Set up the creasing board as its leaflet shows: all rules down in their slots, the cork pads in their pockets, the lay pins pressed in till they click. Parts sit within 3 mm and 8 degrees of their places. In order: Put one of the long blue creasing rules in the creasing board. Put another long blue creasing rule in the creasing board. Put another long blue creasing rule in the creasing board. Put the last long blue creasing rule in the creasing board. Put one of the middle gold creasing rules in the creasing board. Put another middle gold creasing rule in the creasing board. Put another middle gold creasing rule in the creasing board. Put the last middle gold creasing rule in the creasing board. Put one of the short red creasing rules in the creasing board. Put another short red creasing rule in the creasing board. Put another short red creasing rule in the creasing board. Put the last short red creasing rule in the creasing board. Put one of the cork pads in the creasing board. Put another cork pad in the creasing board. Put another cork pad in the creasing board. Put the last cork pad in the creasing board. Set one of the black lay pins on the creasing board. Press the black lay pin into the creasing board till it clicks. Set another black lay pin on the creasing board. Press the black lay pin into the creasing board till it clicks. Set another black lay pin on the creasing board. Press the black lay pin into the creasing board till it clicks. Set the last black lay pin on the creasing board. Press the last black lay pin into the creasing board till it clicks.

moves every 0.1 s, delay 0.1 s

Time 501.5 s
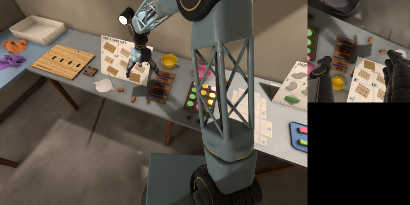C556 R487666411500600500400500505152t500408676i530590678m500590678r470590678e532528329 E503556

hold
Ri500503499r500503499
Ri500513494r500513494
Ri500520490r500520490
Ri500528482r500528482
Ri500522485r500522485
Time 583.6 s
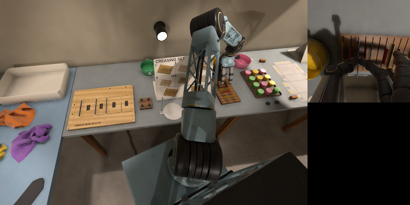C556 R634715456501600496519496402000t500488675i530603673m500508677r470599675e558586393 E475556

Ri500496502r500497501
R500499499
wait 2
R501500500i500498501r500499500
R501493497
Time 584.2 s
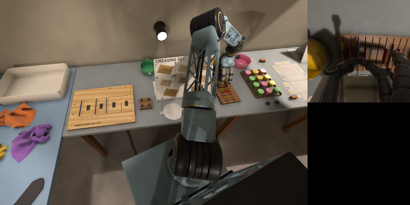C556 R634715456501600496519496402000t500488675i530598675m500508677r470596676e558586393 E475556

R501482493500499499500
R502467486500497499500
R502457480500495500500
R504452473499494501500
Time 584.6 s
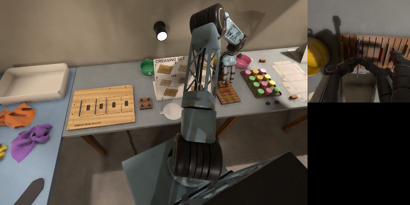C556 R635708453502600497521496402000t500488675i530597676m500508677r470594676e557580391 E475556

R505451468499493501500
R505451466499492500500
R504452464499492500500
R503452464498492500500
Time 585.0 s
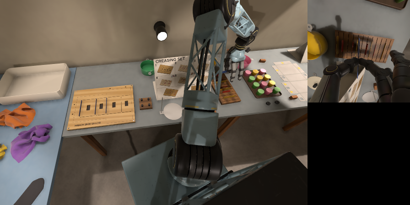C556 R637689441502600497530496405000t500488675i530596676m500508677r470595676e555562382 E475556

R504452464498492501500
R501453464498491501500
R496454463499491500500
R485456464499491500500
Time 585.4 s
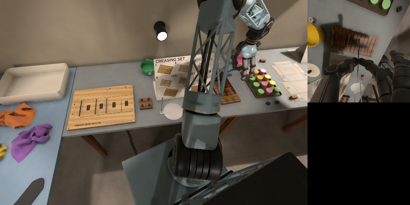C556 R638669426502600496541496409000t500488675i530596676m500508677r470595676e553545370 E475556

R475458465498491500500
R466464468498490501500
R458471472498490501500
R452477476498490500500
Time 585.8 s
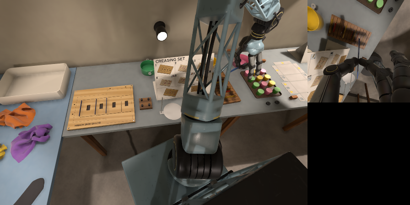C556 R629653412503600496553495415000t500488675i530596676m500508677r470595676e545529354 E475556

R447482480498490500500
R443488484498490500500
R442492486498490501500
R441496489498490501500
